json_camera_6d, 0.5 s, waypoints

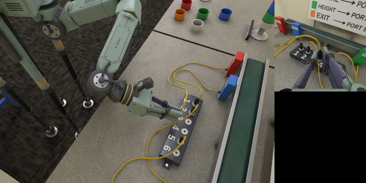R 115 65 584, 91 35 22, -10 70 -70, 14. Camera 634, -1 -55 -83
{"arm": {"position": [0.115, 0.065, 0.584], "rotation": [0.406, -0.618, -0.673, -0.099, 0.702, -0.705], "gripper": 0.014}}

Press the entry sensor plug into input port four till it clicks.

{"arm": {"position": [0.147, 0.099, 0.585], "rotation": [0.190, -0.502, -0.844, -0.320, 0.781, -0.537], "gripper": 0.000}}
